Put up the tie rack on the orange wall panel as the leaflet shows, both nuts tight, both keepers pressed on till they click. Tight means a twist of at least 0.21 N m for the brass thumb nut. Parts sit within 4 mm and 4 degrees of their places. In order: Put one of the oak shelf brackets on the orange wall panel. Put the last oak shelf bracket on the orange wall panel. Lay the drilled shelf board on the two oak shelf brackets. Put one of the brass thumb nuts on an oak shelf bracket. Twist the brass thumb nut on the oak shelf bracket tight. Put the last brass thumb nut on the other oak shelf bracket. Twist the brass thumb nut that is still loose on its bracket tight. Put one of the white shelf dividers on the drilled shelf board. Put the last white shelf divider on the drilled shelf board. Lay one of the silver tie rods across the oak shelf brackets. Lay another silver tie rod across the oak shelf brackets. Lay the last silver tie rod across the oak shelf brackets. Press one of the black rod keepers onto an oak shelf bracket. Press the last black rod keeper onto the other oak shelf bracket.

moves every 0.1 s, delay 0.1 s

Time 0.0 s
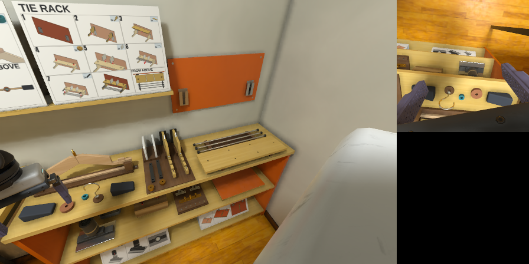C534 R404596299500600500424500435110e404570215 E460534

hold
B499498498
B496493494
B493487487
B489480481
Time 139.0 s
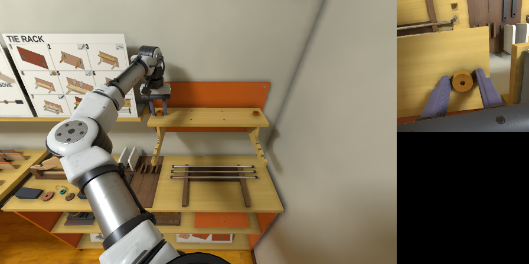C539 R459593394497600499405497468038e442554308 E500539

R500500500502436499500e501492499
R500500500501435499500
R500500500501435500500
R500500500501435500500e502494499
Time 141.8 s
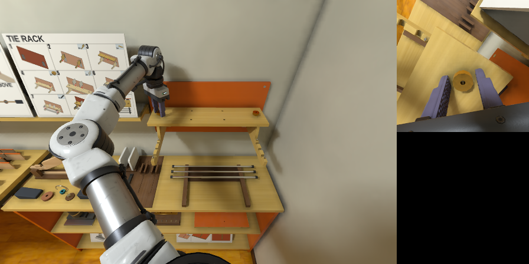C539 R459592394497600500410498544037e441555309 E500539

R500500500501436500500
R500500500502436500500
R500500500502435500500e500496498
R500500500502435499500
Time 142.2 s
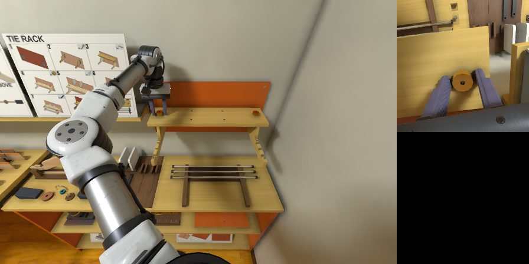C539 R459593394497600500409497458037e442554308 E500539

R500499500501435499500e501494498
R500500500501435499500
R500500500501435500500e502493499
R500501500501436500500
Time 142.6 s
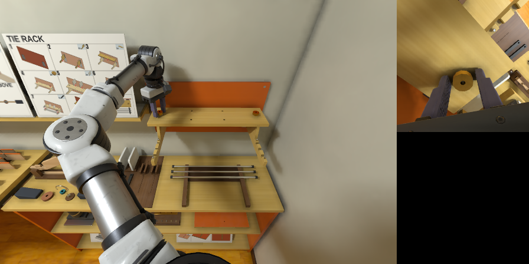C539 R459593394498600500466499406037e442552308 E500539

R500500500502438500481e501493498
R500500500501448499500
R500500500501461500500
R500500500501478500500
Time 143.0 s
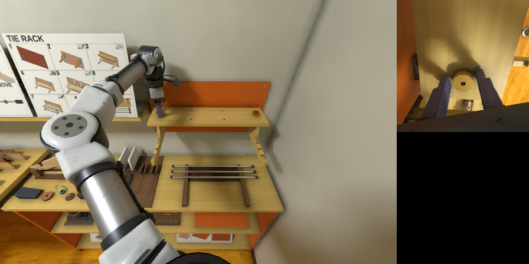C539 R459592394498600499543501410037e442550307 E500539

hold
R500500500500499500500
hold
hold
hold
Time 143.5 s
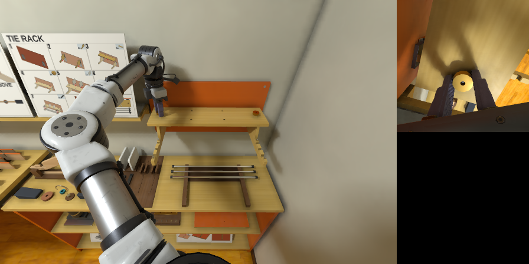C539 R459593394497600500554501416027e442550307 E500539

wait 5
R500501500500512500500
R500501500499527500500e500500500
R500501500499545500500
R500501500499556500500
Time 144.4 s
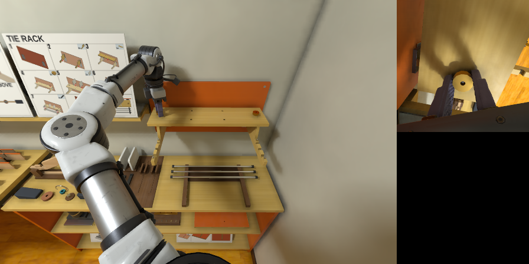C539 R459593394497600500532501405027e442550307 E500539

R500501500498563500500e499507501
R500501500498564500500
R500501500498565501500e501502502
R500501500499565501500
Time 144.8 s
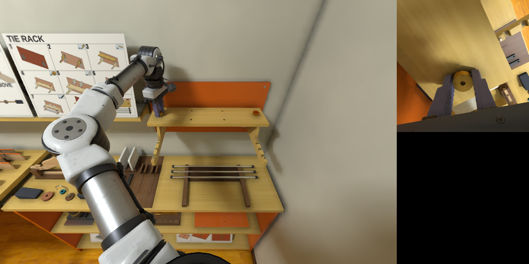C539 R459593394498600500449499414027e441553308 E500539

R500500500498565501500
R500500500498565500500e500505502
R500500500498565501500
R500501500499565501500e500502501
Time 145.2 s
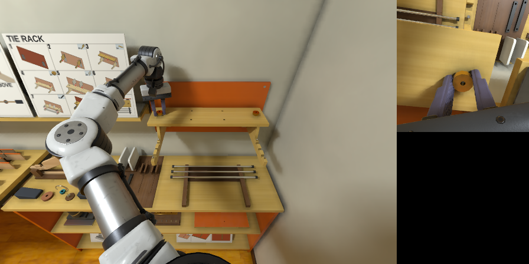C539 R459593394498600500401498486027e441555308 E500539

R500501500499564500500
R500501500499562500514e500502502
R500500500499552501511
R500500500499537501500
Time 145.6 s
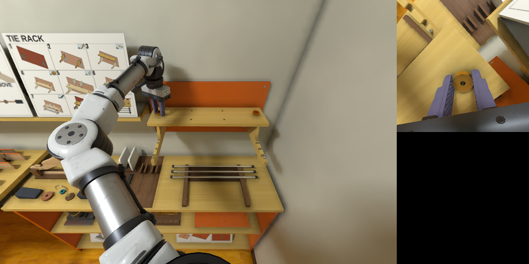C539 R459593394498600500426498567027e441556309 E500539

R500500500500509500500
R500500500500483500500
R500500500501458500500e500496499
R500500500501444500500
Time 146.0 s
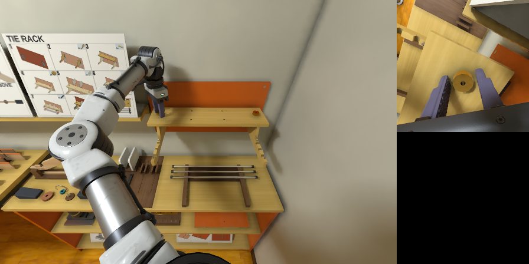C539 R459593394497600499428499570038e441556309 E500539

R500500500502437500500e500494498
R500500500501435499500
R500500500501435499500e501495499
R500500500501435500500
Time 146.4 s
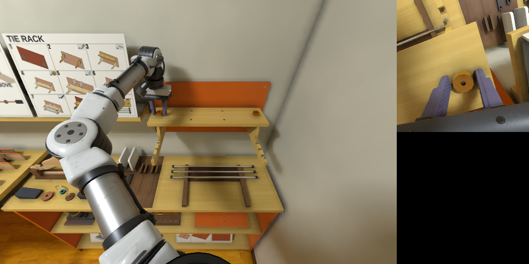C539 R459593394498600500401498490038e441555308 E500539

R500500500501435500500e501494498
R500500500502435500500
R499500500502435500500e500494498
R500500500501436499500
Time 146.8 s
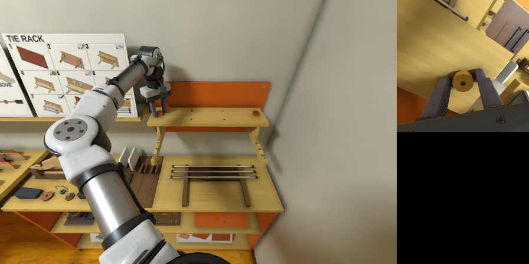C539 R459593394497600500446498416038e442552308 E500539

R500500500501436499500e502493499
R500500500501437500480
R500499500501447500500
R500500500501463500500
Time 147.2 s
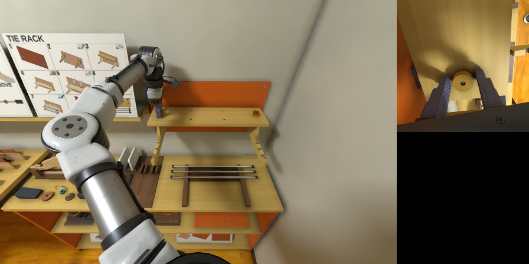C539 R459593394497600499530500405038e442550308 E500539

R500500500501491500500
R500500500500518500500e499499499
R500500500499542500500
R500500500499557500500e499504501
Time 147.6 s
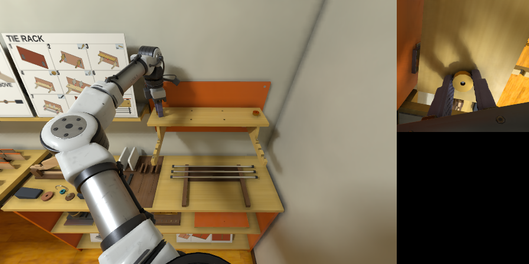C539 R459593394497600500524500403027e442551307 E500539

R500500500499564500500
R500500500498565500500e501504503
R500500500498564501500
R500500500498564501500e501503502
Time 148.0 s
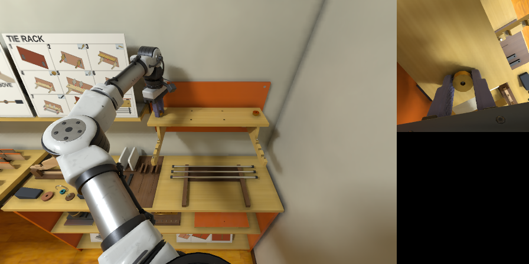C539 R459593394498600500440498420027e441553308 E500539

R500500500499565501500
R500500500498565501500e500503500
R500500500498565501500
R500500500498565501500e501503502
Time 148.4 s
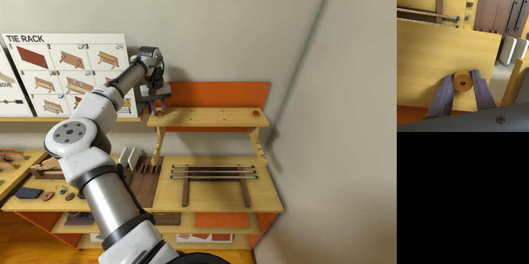C539 R459593394497600500400497497027e441555308 E500539

R500500500499565500500
R500500500499563500515e500502501
R500500500499552501511
R500500500499536501500
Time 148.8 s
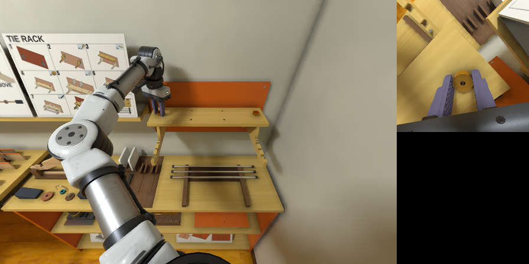C539 R459593394498600500426499567027e441556309 E500539

R500500500500509500500
R500500500500483500500
R500500500501458500500e500496499
R500500500501443500500
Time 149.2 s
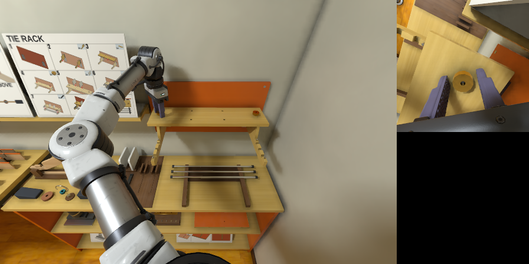C539 R459593394497600499422498562038e441556309 E500539

R500500500502437500500e500494498
R500501500501436499500
R500500500501435500500e501495499
R500500500501435500500
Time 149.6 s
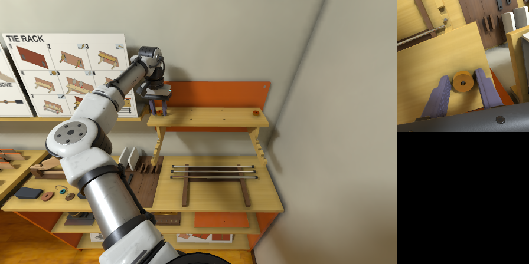C539 R459593394498600500401498490038e441555309 E500539

R500500500501435500500e501494498
R500501500502435499500
R499500501502435500500e501494498
R500500500501436500500
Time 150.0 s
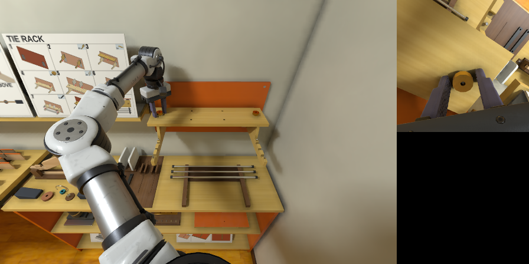C539 R459593394497600500446499416038e441553308 E500539

R500500500501435499500e502493500
R500500500502437499480
R499500500502448500500
R500500500501462500500e501496499
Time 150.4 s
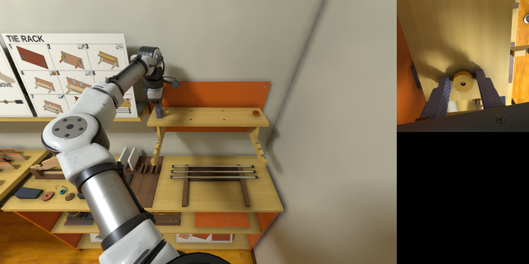C539 R459593394497600500530501405038e442551307 E500539

R500500500500478500500
hold
hold
hold
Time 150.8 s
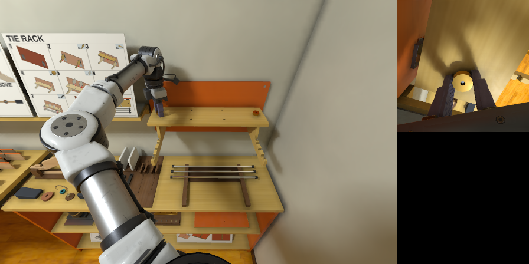C539 R459593394497600500554501416026e442550307 E500539

hold
hold
R500500500500507500500
R500500500500515500500
R500500500500524500500
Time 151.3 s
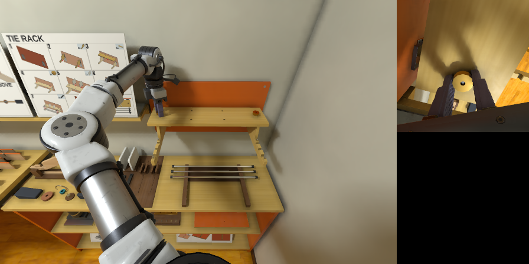C539 R459593394497600500546501411026e442550307 E500539

R500500500499530500490e500501501
R500500500499534500500
R500500500499535500500
R500500500499534500500
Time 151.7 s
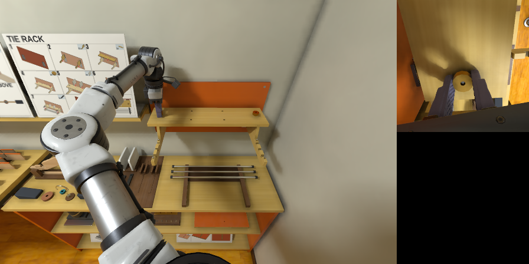C539 R459593394497600500503500400025e441552307 E500539

R500500500499534500500e501501502
R500500500499535500500
R500500500499535501500
R500500500499535501500
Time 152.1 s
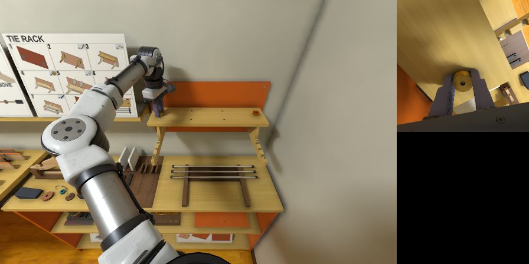C539 R459593394498600500456499410025e441553308 E500539

R500500500498534501500e502501502
R500500500498534500500
R500500500499534501500
R500500500499535501500e501501502
